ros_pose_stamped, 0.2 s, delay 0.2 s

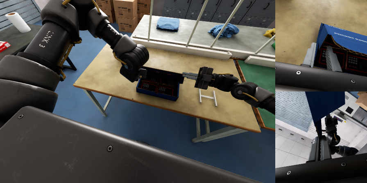R 551 -116 227, -4 100 3, -75 -1 -66, 2. L 551 139 164, 69 1 -72, 4 -100 2, 24. Base. Head 17 56. Camera 118 20 622, 54 16 -83, 29 -96 0
right_pose: {position: {x: 0.5507, y: -0.1157, z: 0.2274}, orientation: {x: -0.641, y: 0.275, z: 0.309, w: 0.647}}
right_gripper: {position: 0.0020}
left_pose: {position: {x: 0.5513, y: 0.1393, z: 0.1640}, orientation: {x: 0.928, y: 0.023, z: 0.371, w: 0.003}}
left_gripper: {position: 0.0242}
base: {forward: 0.0000, left: 0.0000, turn_left: 0.000}
head: {pan: 0.291, tilt: 0.978}

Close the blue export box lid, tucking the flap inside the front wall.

right_pose: {position: {x: 0.5411, y: -0.1166, z: 0.2160}, orientation: {x: -0.677, y: 0.176, z: 0.213, w: 0.683}}
right_gripper: {position: 0.0000}
left_pose: {position: {x: 0.5211, y: 0.1680, z: 0.1688}, orientation: {x: 0.973, y: 0.011, z: 0.229, w: -0.002}}
left_gripper: {position: 0.0092}
base: {forward: 0.0001, left: 0.0000, turn_left: 0.000}
